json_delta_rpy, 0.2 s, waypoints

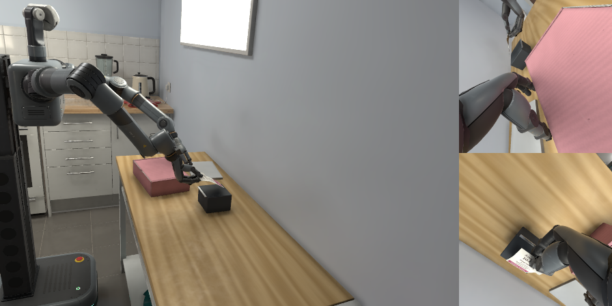R 648 -404 940, 95 2 -31, -31 -2 -95, 0, tips 17 41 123, 24 52 125, 6 53 125, -13 48 121. L 649 -80 868, 28 9 -96, -22 97 2, 87, tips 17 5 124, 28 -99 125, 6 -98 125, -17 -98 121. Base. Camera 254 -1597 1478, 38 87 -32, 92 -37 9

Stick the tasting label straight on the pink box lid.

{"right": {"position": {"x": -8.6, "y": 11.4, "z": 9.6}, "rotation": {"roll": 0.0, "pitch": 0.0, "yaw": 0.6}, "thumb": {"thumb_x": 2.3, "thumb_y": 17.0, "thumb_z": -6.9}, "index": {"index_x": -0.9, "index_y": -11.1, "index_z": -4.3}, "middle": {"middle_x": 0.0, "middle_y": -5.1, "middle_z": -2.3}, "ring": {"ring_x": 0.4, "ring_y": 0.7, "ring_z": -0.1}}, "left": {"position": {"x": -0.1, "y": 0.2, "z": 0.0}, "thumb": {"thumb_x": 0.1, "thumb_y": -0.1, "thumb_z": 0.0}, "index": {"index_x": -0.1, "index_y": 0.2, "index_z": 0.1}, "middle": {"middle_x": 0.0, "middle_y": 0.0, "middle_z": 0.1}, "ring": {"ring_x": -0.4, "ring_y": 0.3, "ring_z": -0.1}}, "base": {"forward": -0.2, "left": 0.0, "turn_left": 0.0}}
